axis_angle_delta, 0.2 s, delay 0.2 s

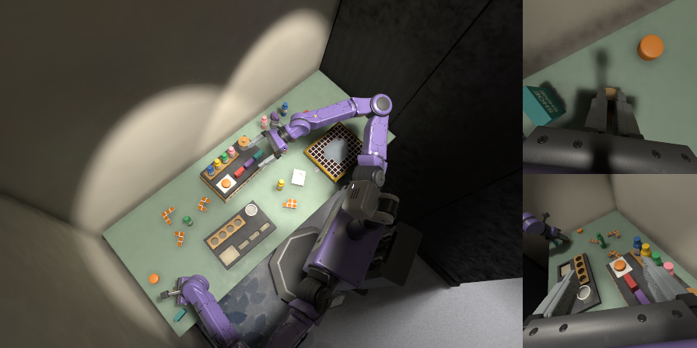R 499 -116 259, 48 75 -45, 80 -58 -11, 94. L 524 475 34, 41 25 -88, 52 -86 0, 15. Base. Camera 264 386 1444, 14 -34 -93, -87 -48 5

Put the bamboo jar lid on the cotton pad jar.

right position: 0.0 0.0 0.0
left position: -1.1 -6.1 5.5; rotation: -0.01 -0.01 -1.00 10.5; gripper: 1.1
base: 0.0 0.0 0.0
